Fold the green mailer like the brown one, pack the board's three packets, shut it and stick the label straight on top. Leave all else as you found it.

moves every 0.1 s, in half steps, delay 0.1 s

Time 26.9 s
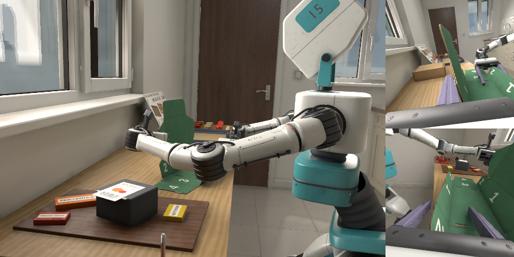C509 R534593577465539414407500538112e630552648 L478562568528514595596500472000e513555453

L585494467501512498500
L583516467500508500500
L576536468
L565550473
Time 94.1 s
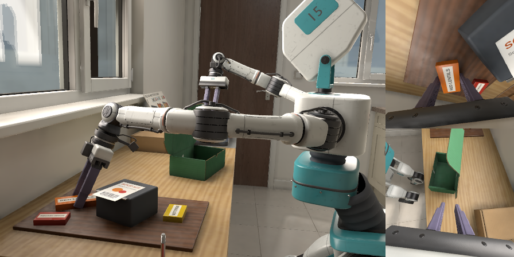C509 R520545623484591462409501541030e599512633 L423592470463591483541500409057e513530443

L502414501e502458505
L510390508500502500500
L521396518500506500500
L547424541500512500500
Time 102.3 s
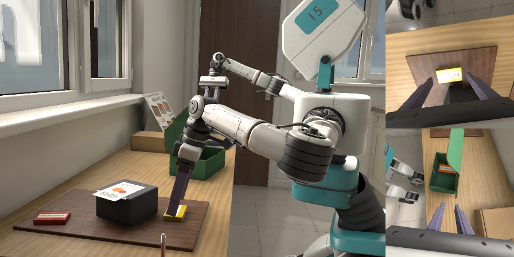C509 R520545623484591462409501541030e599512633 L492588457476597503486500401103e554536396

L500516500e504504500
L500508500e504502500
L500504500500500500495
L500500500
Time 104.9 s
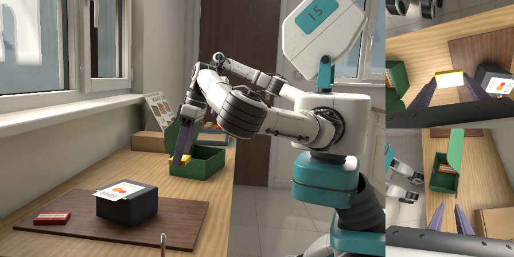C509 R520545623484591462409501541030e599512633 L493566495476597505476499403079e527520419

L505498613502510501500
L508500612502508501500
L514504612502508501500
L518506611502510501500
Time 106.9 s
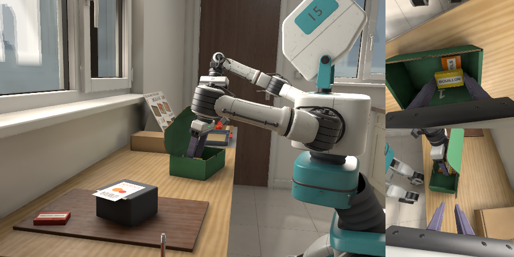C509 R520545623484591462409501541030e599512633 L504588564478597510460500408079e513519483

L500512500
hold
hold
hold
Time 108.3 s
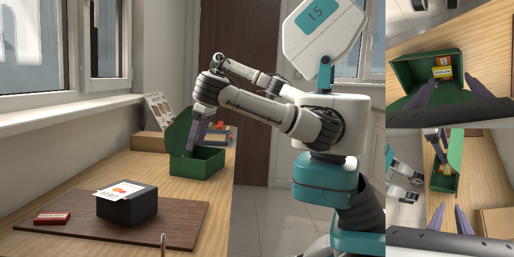C509 R520545623484591462409501541030e599512633 L504569552476597510463500407090e514511474

L456488383501488503500
L449490389499488504500
L437492393499488504500
L420496406499488504500e518512423
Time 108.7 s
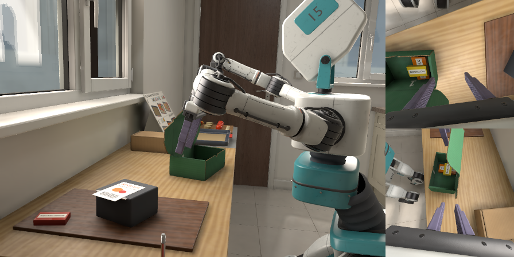C509 R520545623484591462409501541030e599512633 L494566528473596509470500404090e514513450

L407498416499488504500
L402498425500488504500
L399502426500488504495
L403502421500490504500
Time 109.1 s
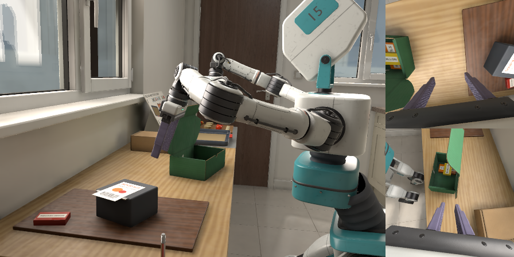C509 R520545623484591462409501541030e599512633 L473565510470595507479501402090e518516436

L408502415499490504500
L414504409499488504500
L420506404500488506500e516508468
L424504401500488506495
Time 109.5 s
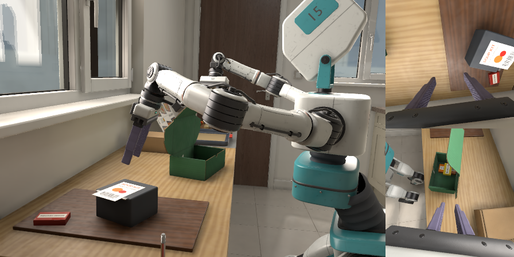C509 R520545623484591462409501541030e599512633 L454566491468595504487500401085e520520430

L424502401500488506500
L424506401500490504495
L424506401500490504500
L424504401500488506496
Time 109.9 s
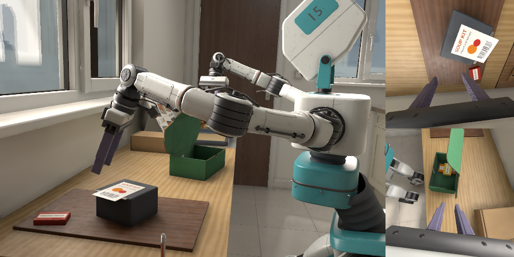C509 R520545623484591462409501541030e599512633 L437568469464593502495501400075e522522426

L425506404498488506500
L429516410498488506500
L436530421500488506500
L457554448500490506500
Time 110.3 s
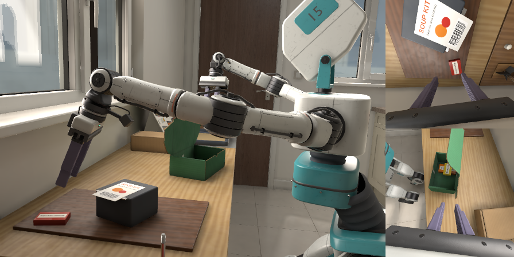C509 R520545623484591462409501541030e599512633 L422570448462592499504500400071e519523429

L480570480499492504500
L493548495
L497516501499498502500
hold
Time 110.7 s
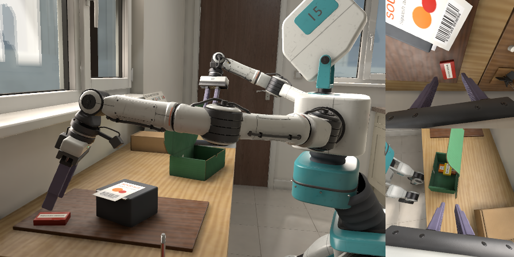C509 R520545623484591462409501541030e599512633 L417581443460592497508500400071e518527431

hold
hold
hold
L501500503
hold
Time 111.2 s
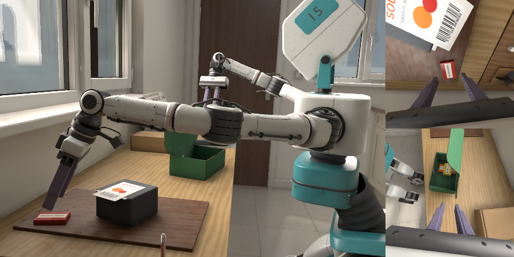C509 R520545623484591462409501541030e599512633 L417581443459591496509500400071e518528430

hold
hold
L496520500
L492540499
L494546500
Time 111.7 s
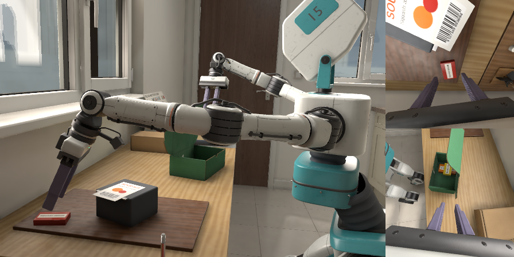C509 R520545623484591462409501541030e599512633 L417583443459591496509500400071e518528431

L497538501500500500495
L500528500
L500520500
hold
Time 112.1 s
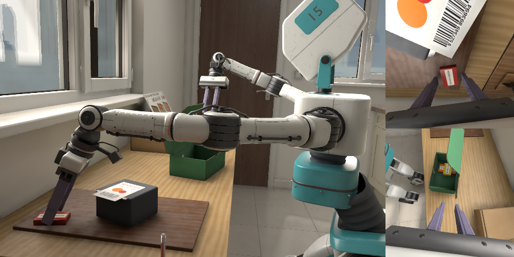C509 R520545623484591462409501541030e599512633 L416591443460591496509500400071e517531431

hold
L500500500500500500495
hold
L500502500500500500495
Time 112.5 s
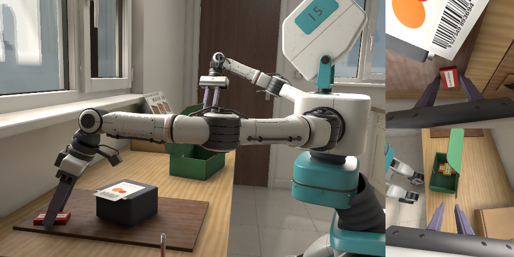C509 R520545623484591462409501541030e599512633 L416592443460591496509500400061e517532431

hold
L500500500500500500495
hold
L500500500500500500495
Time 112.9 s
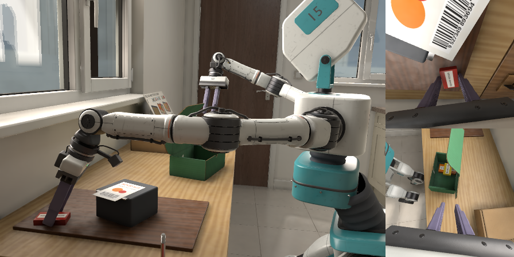C509 R520545623484591462409501541030e599512633 L416592443459591496509500400051e517532431

hold
L500500500500500500495
hold
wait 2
L500458500
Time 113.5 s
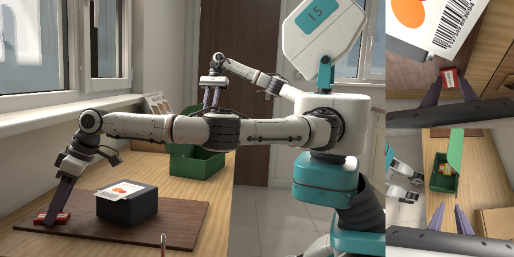C509 R520545623484591462409501541030e599512633 L416592443459591496509500400047e517532431

L502416501
L505392508e500450511
L515398518
L536422546500504500500
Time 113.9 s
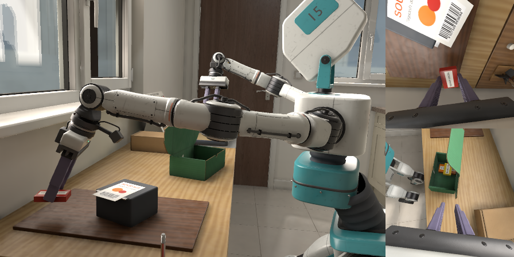C509 R520545623484591462409501541030e599512633 L417575444459591497509500400047e518526432

L556454572500508500500
L567480585500510500500
L571496590501510498500
L572500593501510498500
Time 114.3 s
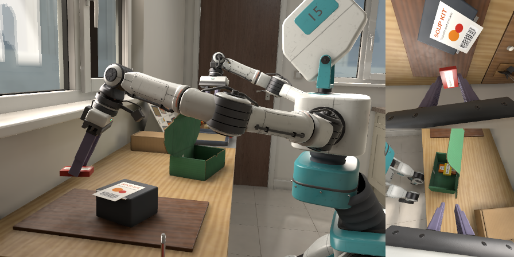C509 R520545623484591462409501541030e599512633 L429566460458591498503500400047e521521427

L573502591501512498500
L573502591501512498500
L572502593503510499500
L572500593503510499500e492488516
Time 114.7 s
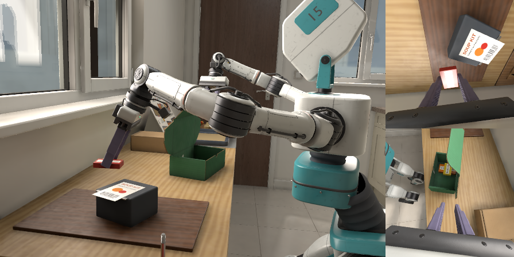C509 R520545623484591462409501541030e599512633 L445565479458591502495499400047e523521424

L573502591501510498500e490484522
L575500590501510498500
L579500587501510498500
L583500580501512498500
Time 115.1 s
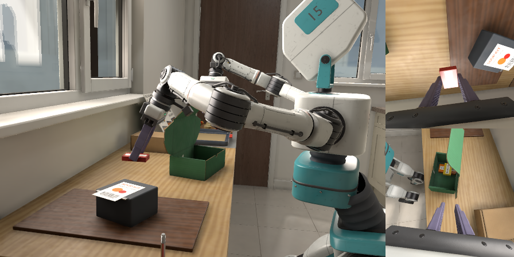C509 R520545623484591462409501541030e599511633 L461565499459591505488500401047e521519428

L588500573501512498500
L592500568501510498500
L594500569501510498500e491476537
L588502573500510500500
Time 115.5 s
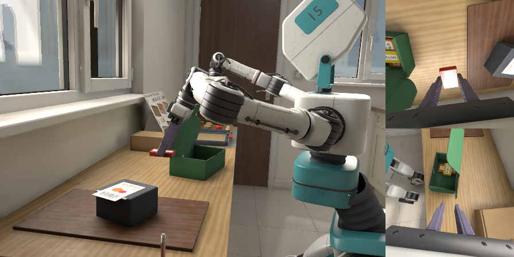C509 R520545623484591462409501541030e599512633 L481565515460591508480500402047e518517435

L581504581500510500500
L567504591501512498500
L552506600501512498500
L544506606501510498500
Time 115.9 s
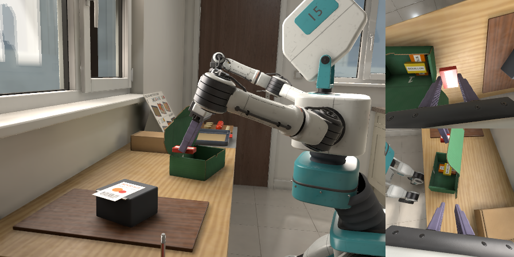C509 R520545623484591462409501541030e599512633 L497566533461591511472500404047e515511449

L539506608502510501500
L536506609502510501500
L534508611502510501500e512492600
L534510609502510501500
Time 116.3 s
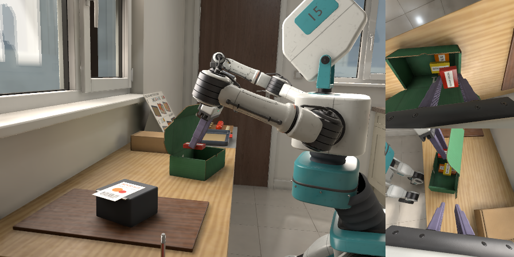C509 R520545623484591462409501541030e599512633 L506568557462591513466500406047e514510472

L531510605502510501500
L524518596502508501500
L517522581
L509516546
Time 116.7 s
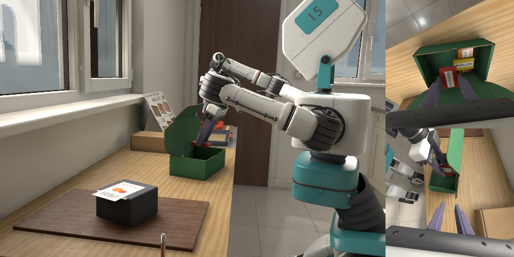C509 R520545623484591462409501541030e599512633 L512571579463591516460499408047e519510493

L501506515
hold
hold
hold
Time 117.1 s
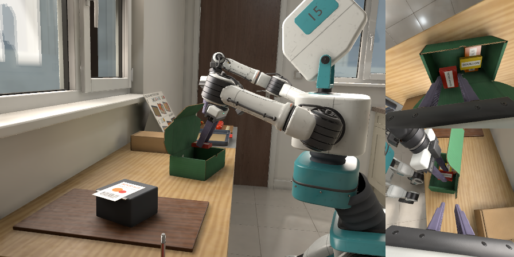C509 R520545623484591462409501541030e599512633 L512573583462591516460500408047e521512499

hold
hold
L499498497
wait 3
L492540504
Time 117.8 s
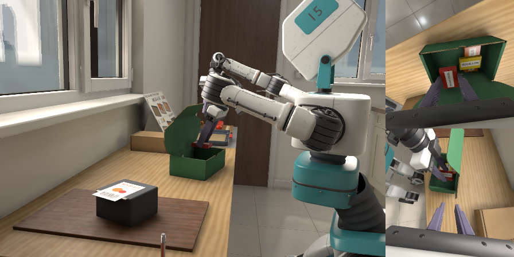C509 R520545623484591462409501541030e599512633 L512572583462591516460500408047e520511498

L487578506
L492592505
L497582503
L500558500
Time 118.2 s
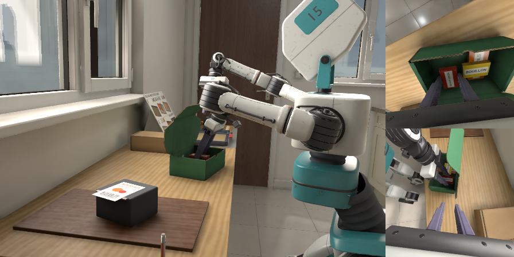C509 R520545623484591462409501541030e599512633 L510588584462591516460500408047e519518500

L500532500500502500511
L500512500
hold
hold
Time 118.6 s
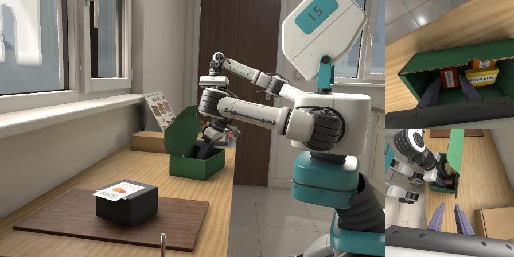C509 R520545623484591462409501541030e599512633 L510594584462591517459500409058e518522500

hold
hold
R484496486508498501496 L507460498
R466492472517496500500 L513420494
R460490464522496499500 L514402490
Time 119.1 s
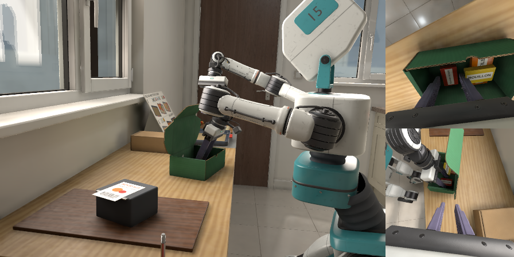C509 R518544621484593466408499540030e598511632 L511588584462591517459500409058e518521500

R463494467521498501500 L510410485500500500468
R477496481512498502500 L500432455
R491498495 L485454420
L473478396
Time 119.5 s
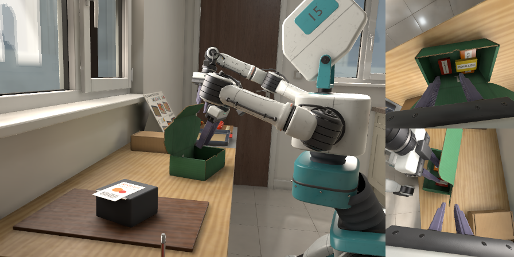C509 R512543616485596477408495538026e591507625 L512571576462591517459500409058e519511494

L468492386
L465498382
L465498382499496497500
L464492384500486494500
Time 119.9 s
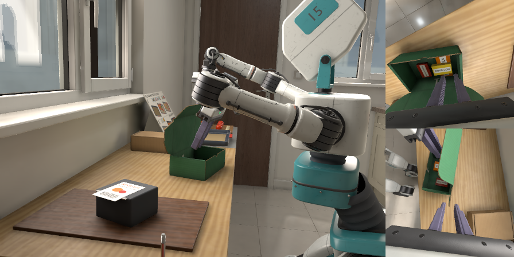C509 R512543616485596476408494538026e591507625 L505569551462591517459501409026e513510470

L464482391502476488500e510506397
L467472417507462481500e515496426
L471464445509450476500
L476460466510444472500
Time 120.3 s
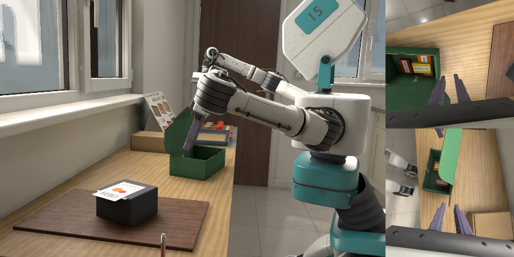C509 R512543616485596476408494538026e591507625 L498564531469594514481508402026e515512448

R500500500 L480458480512444473500
L479460488512444474500
L478462496512444474500
L477464504512444474500
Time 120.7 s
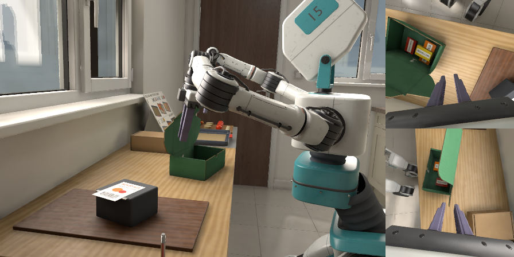C509 R512543616485596476408494538026e591507625 L493555527483598513526517405026e516510446

L475466510512444474500
L475466516512446474500
L473466520512446474500
L471468526513444475500
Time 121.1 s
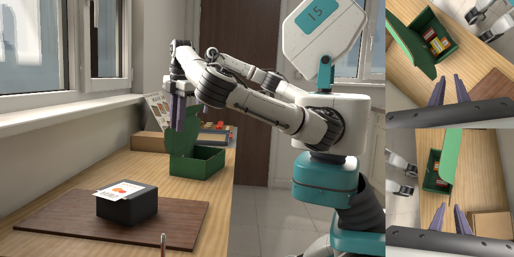C509 R512543616485596476408494538026e591507625 L488547529497598517565515426026e515508451

L470472529513446477500e499488532
L465486542510458480500e500490547
L462498552507470488500
L473504537504484495500
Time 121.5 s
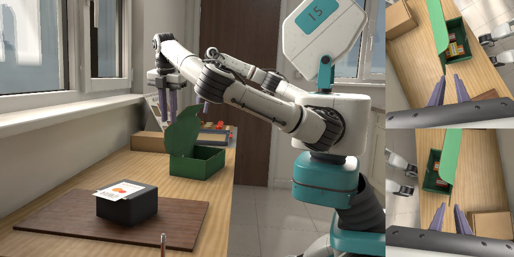C509 R512543616485596476408494538026e591507625 L481543537507596526589506454026e515506460

L489502513503494499500
L498500499
hold
hold
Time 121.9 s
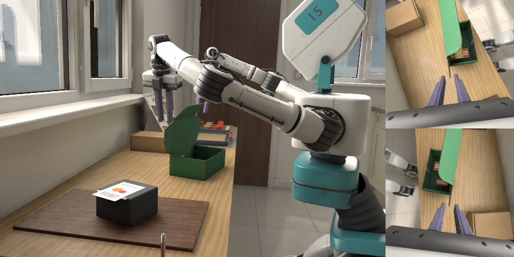C509 R512543616485596476408494538026e591507625 L479543540507596527591505459026e515506465

hold
R496524492508502496500 L502524507494502504500
R493546485513504494500 L505546517487502506500
R490552486513502494500e498508499 L505552517487500506500
R493542491510502497500 L502542511490498505500
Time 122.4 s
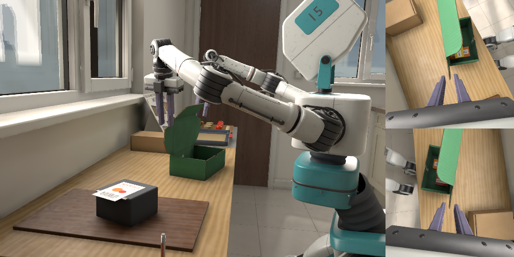C509 R511548614487597481408495539026e590508625 L479548542505597523591506458026e514507467

R498524493507500498500 L500524504
R501508498503500499500 L501510503497500501500
R500500500
R500500500500500500474 L500498500500500500474
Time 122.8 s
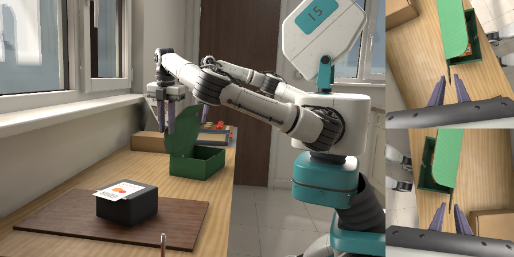C509 R510554613488598487408494539026e590509625 L479554543502598518591506459026e514509469

hold
hold
hold
hold
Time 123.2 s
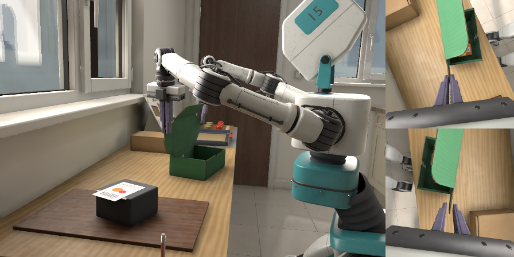C509 R510554613488598487408494539007e590509625 L479554543502598518591506459002e514509469

hold
hold
hold
R508500495497522501500 L510500497502478501500
R516500491497544501500 L519502494503456499500
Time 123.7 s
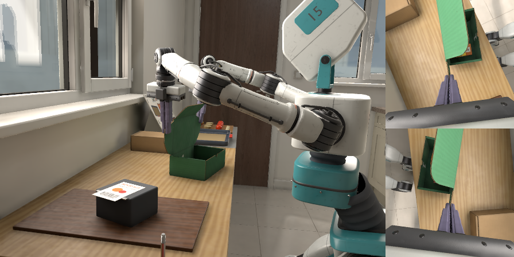C509 R510554613488598487409494541002e590509625 L480554543502598518592506460002e514509469

R518500487497552501500 L523502496503448499500
R516500485496554500500 L522502498503446497500
R515500482496554500500 L522502499503446497500
R513500481496554500500 L523502502503446499500
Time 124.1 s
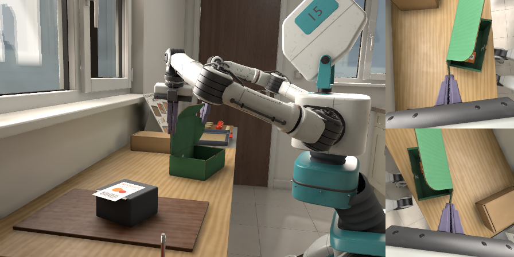C509 R514554610482598491432494573002e597508630 L484554542495598520600506499002e514507462

R511500481496554500500 L522500504503446499500
R510500480496554500500 L521500508503446497500e509480499
R508500478497554501500 L520500510503446497500
R506500477497554501500e507478494 L520500510503446499500
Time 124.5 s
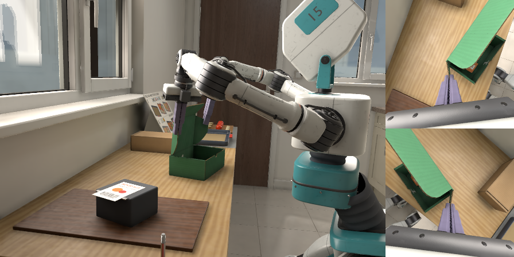C509 R516554606479598497466496594002e600506632 L489554543488598519592504538002e516504460

R506500477497554503500 L522502510504446500500
R504502478496554505500 L521502512504446501500
R502502477496554505500 L519502513504446501500
R499500478496554505500 L516502514506446500500
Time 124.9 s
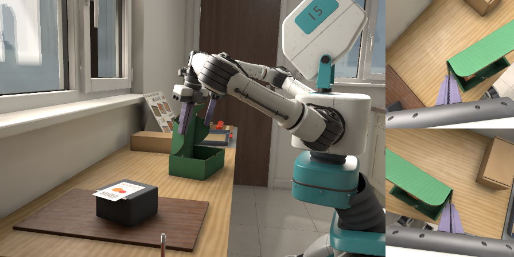C509 R518555601476597504506497600002e601502630 L494555546480597515570503572002e517500462

R498502478498554506500 L515502516506446500500
R498504482497550507500 L513504518506450502500
R505508493503532516500 L512508513508468512500
R513512505508514524500 L514514509511490521500
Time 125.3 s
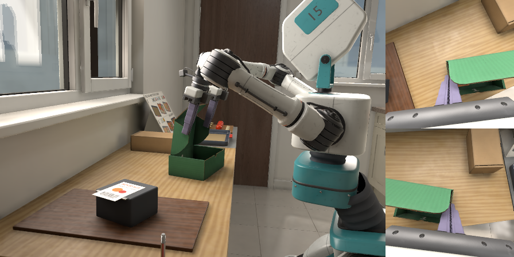C509 R517555596474596512541500591002e599499627 L497555550473596511539500592002e519497467

R514516520511504528500 L511516517514500526500
R509518533511504528500 L504518529512502526500
R505520544512506526500e546506530 L499520542512502526500
R503520550512506526500e543508527 L495522549512502526500e507492533
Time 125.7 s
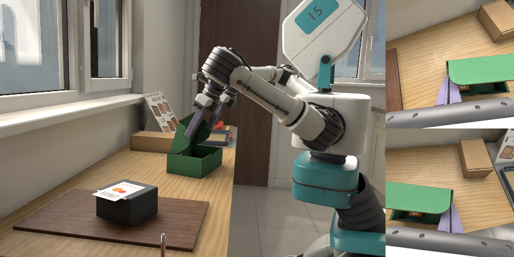C509 R520559601456587521544501590002e607499633 L498559555456587520539499592002e520495466

R502520552514506526500 L494522551514502526500
R501522549514506526500 L493522547514502526500
R502524539514504526500 L498524535513502528500
R505524527512504526500 L500524523512502526500
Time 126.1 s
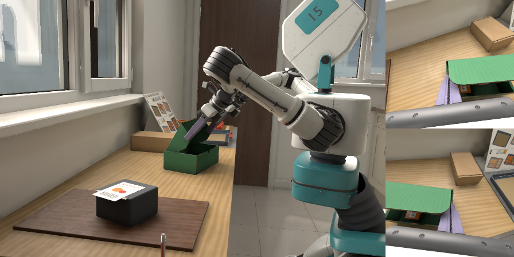C509 R520564610441575530547501589002e615502638 L497564565440575529542498591002e521495474

R508522514511504523500 L503522510512500524500
R507518503509502521500 L504518500509500521500
R506512500506500513500 L503512497506500513500
hold
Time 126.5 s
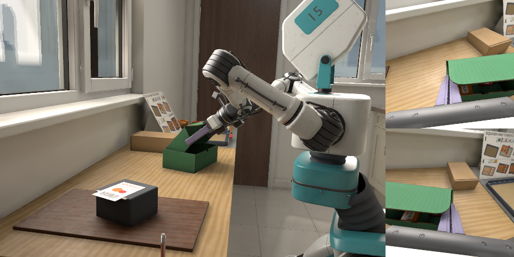C509 R521568612429561536547502588002e618507641 L498568567429561535543498590002e521496479

L500502500501498498500
R501500503498502499500
hold
R501500503500502500514 L499500497
hold
